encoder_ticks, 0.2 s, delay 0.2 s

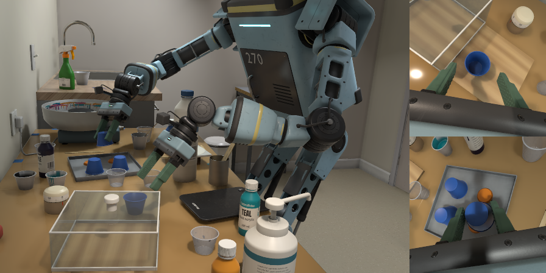R joints 75 37 -69 87 -130 46 28, 623 -159 774, 52 35 -78, 41 -90 -14, 45. L joints 51 28 -31 93 -164 66 33, 623 259 774, 65 0 -76, 2 -100 1, 74. Torso joints 423. Base. Camera 949 1093 1117, -48 -84 -25, -87 48 5
2904,2469,1267,3032,570,2572,2362,45,2625,2367,1691,3107,184,2800,2427,74,423,0,0,2048

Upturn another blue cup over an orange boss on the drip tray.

2890,2463,1253,3048,442,2585,2400,44,2624,2367,1691,3106,185,2799,2425,74,423,0,0,2048
